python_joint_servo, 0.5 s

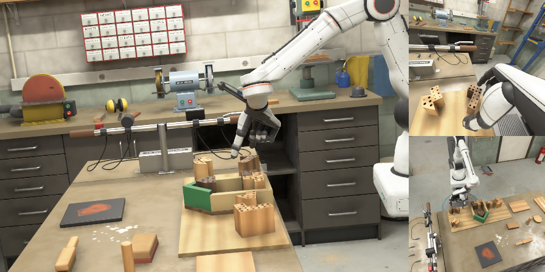R joints -14 14 110 -70 84 133, 595 -48 126, 39 -15 -91, -39 -92 -1, 70, tips 21 4 177, 21 129 178, 9 62 106, -14 57 94, -30 55 85. Torso joints 509. Base. Camera 432 1725 584, 16 -96 -22, -99 -14 -9
arm.servo_j([-0.253, 0.241, 1.921, -1.214, 1.467, 2.326])
arm.gripper.move(0.070)
arm.move_thumb(0.021, 0.004, 0.177)
arm.move_index(0.021, 0.129, 0.178)
arm.move_middle(0.009, 0.062, 0.106)
arm.move_ring(-0.014, 0.057, 0.094)
arm.move_little(-0.030, 0.055, 0.085)
torso.move(0.509)
base.move(0.000, 0.000, 0.000)

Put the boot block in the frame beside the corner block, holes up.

arm.servo_j([-0.225, 0.249, 1.967, -1.242, 1.445, 2.433])
arm.move_middle(0.009, 0.062, 0.105)
arm.move_ring(-0.014, 0.057, 0.093)
